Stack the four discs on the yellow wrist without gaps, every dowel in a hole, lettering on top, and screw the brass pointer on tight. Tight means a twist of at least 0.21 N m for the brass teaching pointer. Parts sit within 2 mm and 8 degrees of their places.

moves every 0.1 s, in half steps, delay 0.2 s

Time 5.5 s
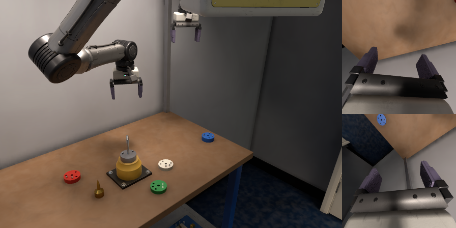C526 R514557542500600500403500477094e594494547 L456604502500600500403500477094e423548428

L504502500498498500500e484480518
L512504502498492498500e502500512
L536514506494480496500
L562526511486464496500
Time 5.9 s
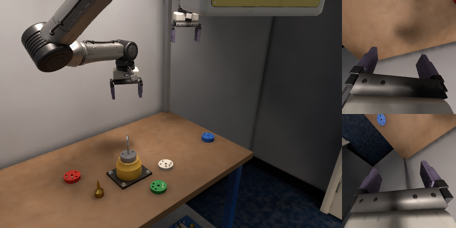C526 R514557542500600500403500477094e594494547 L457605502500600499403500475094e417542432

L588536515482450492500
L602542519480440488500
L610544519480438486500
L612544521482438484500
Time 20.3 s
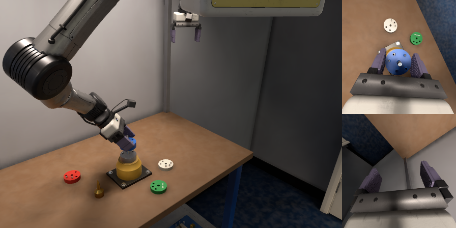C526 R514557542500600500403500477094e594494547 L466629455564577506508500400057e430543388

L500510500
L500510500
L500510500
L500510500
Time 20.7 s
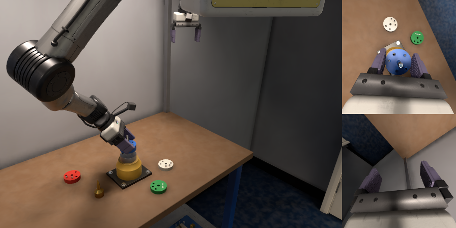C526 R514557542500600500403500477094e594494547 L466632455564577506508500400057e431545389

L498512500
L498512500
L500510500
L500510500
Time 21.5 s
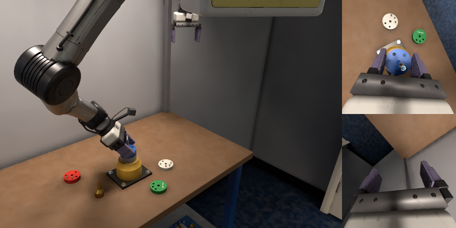C526 R514557542500600500403500477094e594494547 L465637455564577506508500400057e434547391

hold
L500500500500500500500
hold
hold
hold
L500500500500500500510
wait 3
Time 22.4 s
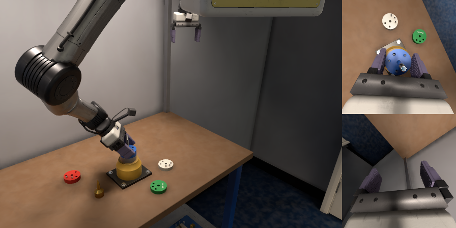C526 R514557542500600500403500477094e594494547 L466637455564577505508500400057e434548391

hold
hold
L500498500500500500511
L500492500
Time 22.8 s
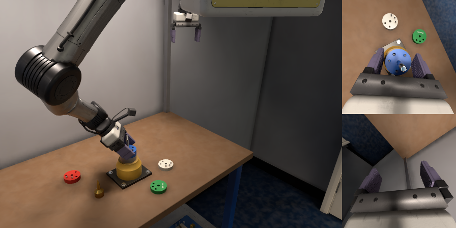C526 R514557542500600500403500477094e594494547 L466637455564577505508500400067e434548391

L496480500
L490464500500500504500
L476460496500500510500
L450474492500500518500
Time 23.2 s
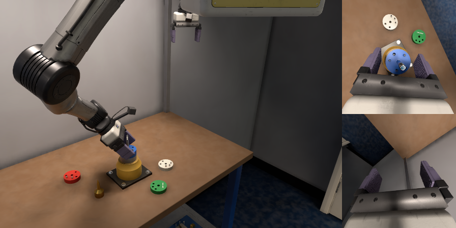C526 R514557542500600500403500477094e594494547 L465635455564577505508500400078e433546390

L424494489498500526500
L404510487496500534500
L392522485496500540500
L386534483498500542500
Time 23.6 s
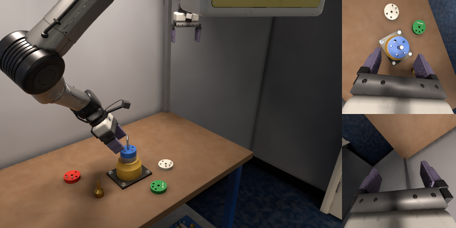C526 R514557542500600500403500477094e594494547 L455629454553584505508500400078e426539388

L386542483498500542500
L390544485496500542500
L398546485496500540500
L418546489498500532500
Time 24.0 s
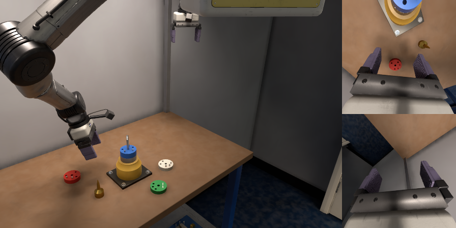C526 R514557542500600500403500477094e594494547 L431636450526597503508501400078e422536389

L442544492498500522500
L470536496500500512500
L488530498500500506500
L498518498
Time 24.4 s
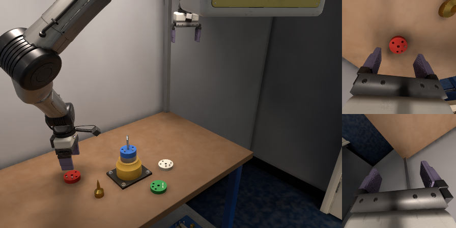C526 R514557542500600500403500477094e594494547 L412645448502600500508500400078e424540393

L502508502
L500504500
L500504500
hold
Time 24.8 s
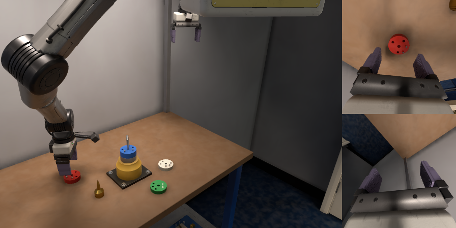C526 R514557542500600500403500477094e594494547 L411650448500600500508500400078e426543395

hold
hold
L504498502
L508500504
L508518502
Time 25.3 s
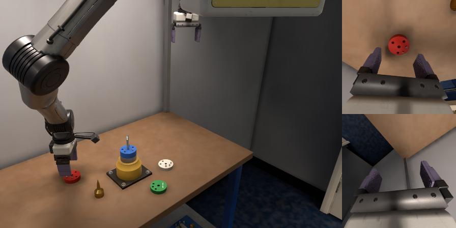C526 R514557542500600500403500477094e594494547 L411650448500600500508500400078e426543395

L504538502
L502550502
L500552502500500500468
L500538500
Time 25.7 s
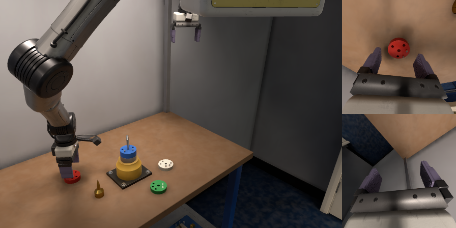C526 R514557541500600500403500477094e594494547 L412654448500600500508500400078e429546397

L500520500
hold
L500502500
hold
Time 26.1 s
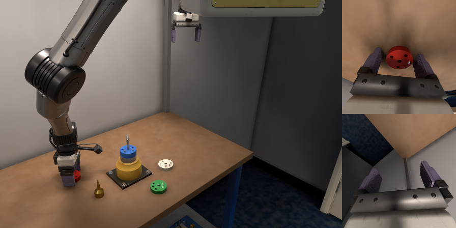C526 R514557542500600500403500477094e594494547 L412662448500600500508500400078e433552403

hold
hold
hold
L500494500
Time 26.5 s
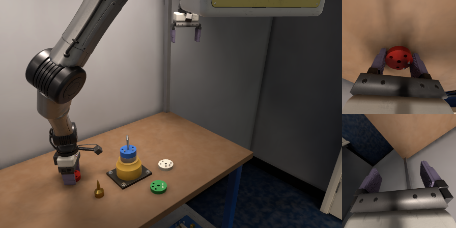C526 R514557542500600500403500477094e594494547 L412663448500600500508500400057e433552403

L500486500
L502466500500504500500
L508444502500510500500
L524422502500526500500
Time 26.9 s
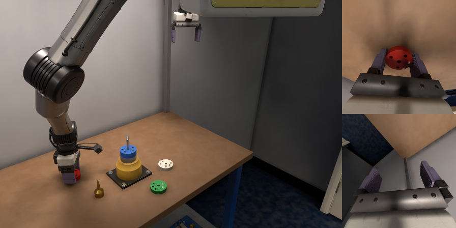C526 R514557542500600500403500477094e594494547 L412661448500600500508500400057e432551402

L548408504500544500500e450434460
L570404509500564500500
L584402511500578498500
L592402513498584498500
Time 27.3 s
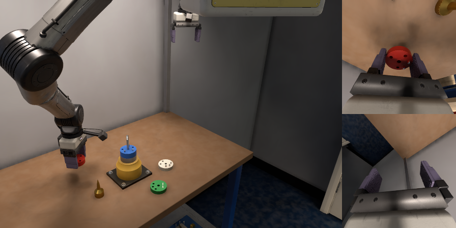C526 R514557541500600500403500477094e594494547 L420643449499600500483500401057e424540393

L594404513498588498500
L594414513500588498500
L592428513500586500500
L590456513500584500500
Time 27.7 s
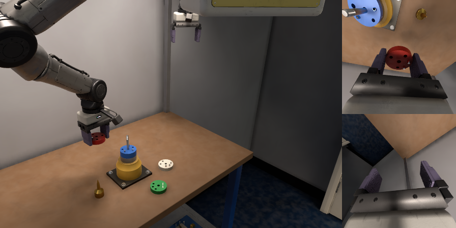C526 R514557542500600500403500477094e594494547 L439622452500600500427500431057e414527392

L584482513500580498500
L566504511500562498500
L546516506500542500500
L526520502500522500500
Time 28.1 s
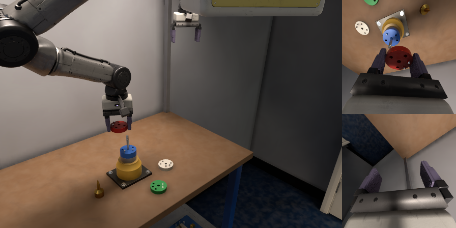C526 R514557542500600500403500477094e594494547 L458614454500600500401500485057e413528397

L510518500500508500500
L500512502
hold
L500502500
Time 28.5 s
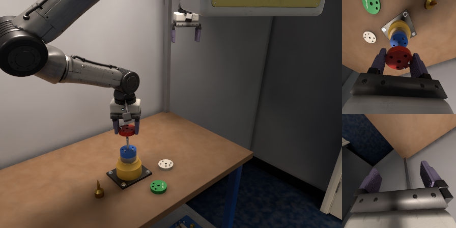C526 R514557542500600500403500477094e594494547 L463618455500600500400500500057e416534399

hold
hold
L500500500
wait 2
L498502500
L498504500
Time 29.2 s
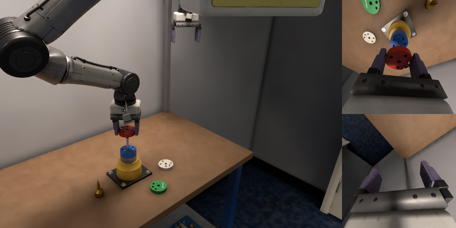C526 R514557542500600500403500477094e594494547 L463618455500600500400500500057e416535399

L500506498
L500508498
L500510500
L500512502
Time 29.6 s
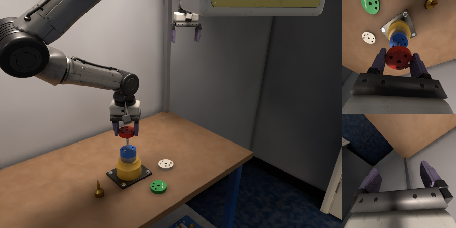C526 R514557542500600500403500477094e594494547 L463619455500600500400500500057e417535399

L500512500
L500510498
L500510500
L500510500
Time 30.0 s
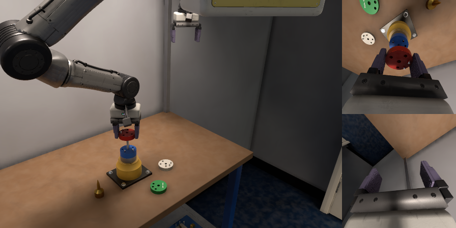C526 R514557542500600500403500477094e594494547 L463622455500600500400500500057e418536399

L500510500
L500510500
L500510500
L500510500
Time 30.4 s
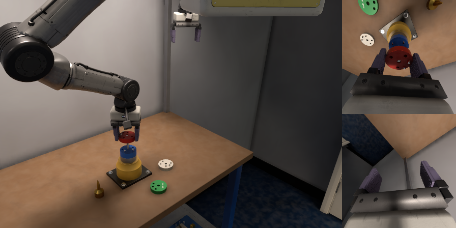C526 R514557542500600500403500477094e594494547 L463624455500600500400500500057e419537399

L500512500
L500512500
L500510500
L500510500
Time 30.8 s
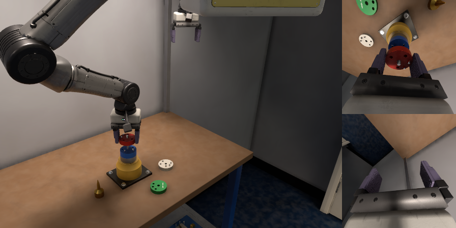C526 R514557542500600500403500477094e594494547 L463627455500600500400500500057e420539399

L500510500
L500510500
L500510500
L500510500
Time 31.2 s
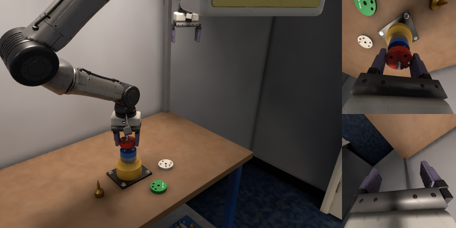C526 R514557542500600500403500477094e594494547 L463629455500600500400500500057e421540399

L500512500
L500512500
L500510500
L500510500
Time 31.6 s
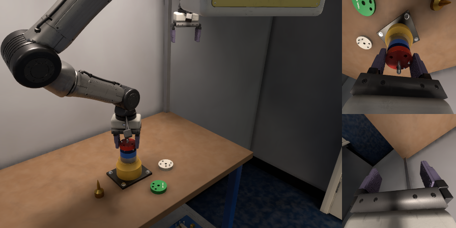C526 R514557542500600500403500477094e594494547 L463632455500600500400500500057e422541399

L500510500
L500510500
L500508500
hold
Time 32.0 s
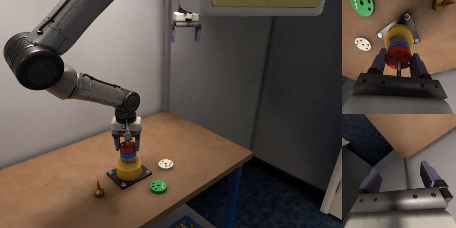C526 R514557542500600500403500477094e594494547 L463634455500600500400500500057e423542400

hold
L500500500
hold
hold
hold
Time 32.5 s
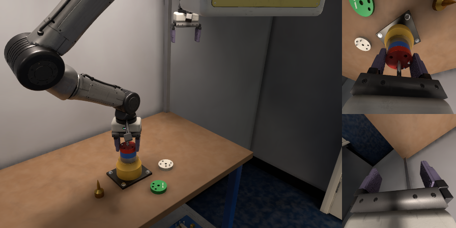C526 R514557542500600500403500477094e594494547 L463635455500600500400500500057e423542400

L500500500500500500510
hold
hold
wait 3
L500498500500500500511
